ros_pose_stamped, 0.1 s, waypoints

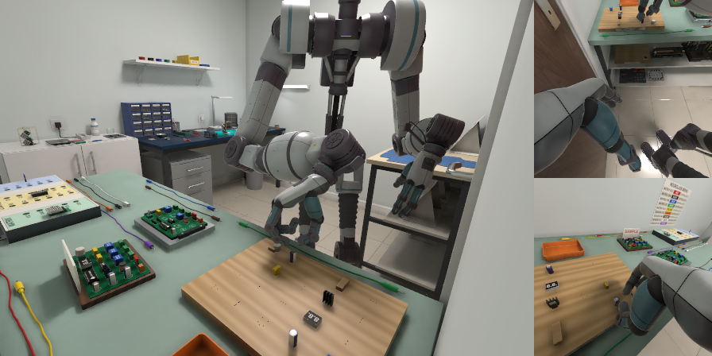R 599 -164 48, 35 2 -94, 11 -99 2, 6, tips 24 40 133, 26 77 135, 8 54 93. L 256 187 50, -40 -26 -88, -91 25 34, 119, tips 21 14 152, 30 -130 154, 6 -130 154. Base. Camera 1132 -182 376, -95 -8 -31, -9 100 2
right_pose: {position: {x: 0.5993, y: -0.1641, z: 0.0475}, orientation: {x: 0.982, y: 0.058, z: 0.178, w: 0.001}}
right_gripper: {position: 0.0055}
right_thumb: {thumb_x: 0.0240, thumb_y: 0.0399, thumb_z: 0.1328}
right_index: {index_x: 0.0263, index_y: 0.0771, index_z: 0.1349}
right_middle: {middle_x: 0.0083, middle_y: 0.0545, middle_z: 0.0927}
left_pose: {position: {x: 0.2558, y: 0.1872, z: 0.0501}, orientation: {x: 0.613, y: -0.750, z: -0.026, w: 0.246}}
left_gripper: {position: 0.1190}
left_thumb: {thumb_x: 0.0214, thumb_y: 0.0136, thumb_z: 0.1519}
left_index: {index_x: 0.0299, index_y: -0.1296, index_z: 0.1536}
left_middle: {middle_x: 0.0058, middle_y: -0.1301, middle_z: 0.1545}
base: {forward: 0.0000, left: 0.0000, turn_left: 0.000}

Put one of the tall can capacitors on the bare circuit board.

right_pose: {position: {x: 0.6135, y: -0.1648, z: 0.0435}, orientation: {x: 0.982, y: 0.058, z: 0.177, w: 0.001}}
right_gripper: {position: 0.0043}
right_thumb: {thumb_x: 0.0240, thumb_y: 0.0401, thumb_z: 0.1328}
right_index: {index_x: 0.0265, index_y: 0.0764, index_z: 0.1352}
right_middle: {middle_x: 0.0083, middle_y: 0.0545, middle_z: 0.0929}
left_pose: {position: {x: 0.2556, y: 0.1867, z: 0.0501}, orientation: {x: 0.614, y: -0.752, z: -0.029, w: 0.239}}
left_thumb: {thumb_x: 0.0213, thumb_y: 0.0135, thumb_z: 0.1519}
left_middle: {middle_x: 0.0057, middle_y: -0.1301, middle_z: 0.1545}
base: {forward: -0.0001, left: -0.0002, turn_left: 0.000}
